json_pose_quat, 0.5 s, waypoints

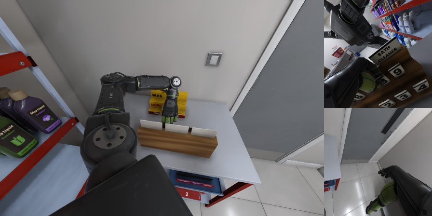R 406 -228 500, 0 0 -100, 100 0 0, 96, tips 15 -12 123, 21 106 124, 4 106 125, -13 107 122, -28 104 102. L 294 379 129, -14 -14 -98, 68 70 -20, 2, tips 16 -37 125, 23 -55 125, 7 -53 125, -10 -40 66, -21 -39 59. Base. Head 57 41. Camera 68 72 579, 41 63 -66, 84 -55 0
{"right": {"position": [0.406, -0.228, 0.500], "rotation": [0.001, -0.707, -0.707, 0.001], "gripper": 0.096, "thumb": [0.015, -0.012, 0.123], "index": [0.021, 0.106, 0.124], "middle": [0.004, 0.106, 0.125], "ring": [-0.013, 0.107, 0.122], "little": [-0.028, 0.104, 0.102]}, "left": {"position": [0.294, 0.379, 0.129], "rotation": [0.040, -0.374, -0.922, 0.094], "gripper": 0.002, "thumb": [0.016, -0.037, 0.125], "index": [0.023, -0.055, 0.125], "middle": [0.007, -0.053, 0.125], "ring": [-0.010, -0.040, 0.066], "little": [-0.021, -0.039, 0.059]}, "base": [0.000, 0.000, 0.000], "head": [0.991, 0.719]}

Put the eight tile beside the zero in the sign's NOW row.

{"right": {"position": [0.405, -0.228, 0.500], "rotation": [0.001, -0.707, -0.707, 0.000]}, "left": {"position": [0.294, 0.379, 0.139], "gripper": 0.001, "thumb": [0.016, -0.047, 0.122], "index": [0.023, -0.051, 0.125], "middle": [0.006, -0.049, 0.123], "ring": [-0.010, -0.040, 0.063], "little": [-0.021, -0.039, 0.056]}, "head": [0.989, 0.719]}
